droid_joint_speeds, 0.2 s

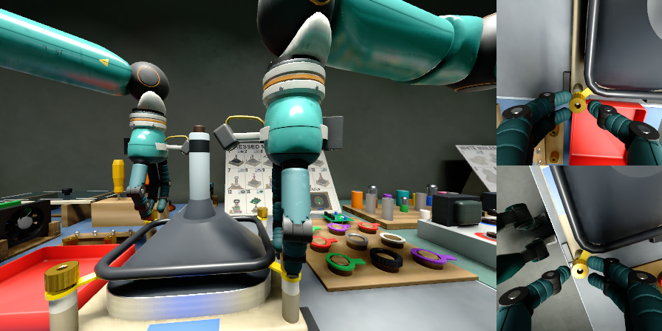R joints 115 57 -72 133 97 -88 119, 348 -76 105, 1 0 -100, 96 -29 1, 20, tips 0 -19 145, 12 18 146, -12 18 147. L joints 120 62 -84 100 -80 84 -117, 523 138 105, 0 0 -100, -100 2 0, 19, tips 0 19 145, 12 -18 147, -12 -17 146. Torso joints 366. Base. Head -7 2. Camera 183 -11 197, 99 -12 -4, -12 -99 0

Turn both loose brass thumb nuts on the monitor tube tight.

[-0.01, 0.02, 0.07, 0.02, 0.02, -0.04, -2.17, 0.84, 0.000, 0.000, 0.000, 0.000, 0.000, 0.000, 0.000, 0.000, 0.000, 0.08, 0.00, -0.06, 0.01, 0.05, -0.01, 2.14, 0.84, 0.000, 0.000, 0.000, 0.000, -0.007, 0.000, 0.000, 0.000, 0.000, -0.009, 0.000, 0.000, 0.00, 0.00, 0.00]
